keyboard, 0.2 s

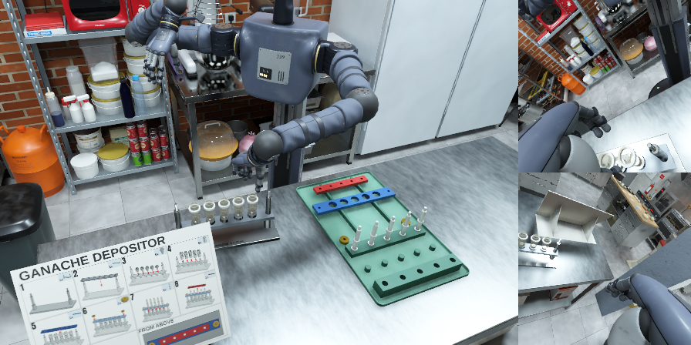R -287 512 1201, 0 100 0, -40 0 -92, 96, tips 15 -12 123, 21 106 124, 4 106 125, -13 107 122, -28 104 102. L -2 705 885, 1 100 1, 49 1 -87, 48, tips 15 -15 125, 24 -78 125, 7 -78 125, -10 -40 66, -21 -39 59. Base. Camera 914, 1 60 80, 100 -2 0

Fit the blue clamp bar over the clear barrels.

L> d20 w7 z3 thumb 0 1 0 index 0 -2 0 middle 0 -2 0
